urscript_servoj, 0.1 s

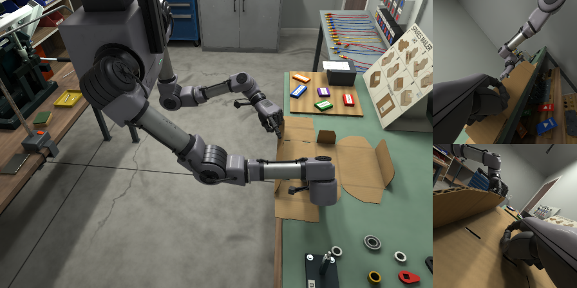R joints 35 0 59 59 -90 -84, 573 -87 825, 2 37 -93, 5 93 37, 0, tips 32 78 95, 27 111 121, 5 40 64, -11 37 59, -27 36 54. L joints -4 3 114 59 -67 -58, 466 103 867, 32 -43 -84, -46 71 -54, 0, tips 33 -78 95, 26 -106 123, 5 -40 64, -11 -37 59, -27 -36 55. Torso joints 468. Base. Camera 367 -829 1660, -10 73 -67, 99 9 -5
servoj([0.6158, 0.0037, 1.0329, 1.0277, -1.5663, -1.4744]) # right
rq_move(255) # right
set_thumb([0.032, 0.078, 0.095]) # right
set_index([0.027, 0.111, 0.121]) # right
set_middle([0.005, 0.040, 0.064]) # right
set_ring([-0.011, 0.037, 0.059]) # right
set_little([-0.027, 0.036, 0.054]) # right
servoj([-0.0642, 0.0485, 1.9873, 1.0286, -1.1649, -1.0086]) # left
rq_move(255) # left
set_thumb([0.033, -0.078, 0.095]) # left
set_index([0.026, -0.106, 0.123]) # left
set_middle([0.005, -0.040, 0.064]) # left
set_ring([-0.011, -0.037, 0.059]) # left
set_little([-0.027, -0.036, 0.055]) # left
set_torso([0.468])
set_base([0.000, 0.000, 0.0000])

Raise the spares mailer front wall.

servoj([0.6042, -0.0037, 1.0338, 0.9918, -1.5605, -1.4815]) # right
set_thumb([0.032, 0.075, 0.098]) # right
set_index([0.025, 0.091, 0.126]) # right
set_ring([-0.011, 0.038, 0.059]) # right
set_little([-0.027, 0.036, 0.055]) # right
servoj([-0.2076, 0.0862, 2.0275, 1.1959, -0.9740, -1.1521]) # left
set_index([0.026, -0.106, 0.122]) # left
set_base([0.000, 0.000, -0.0001])
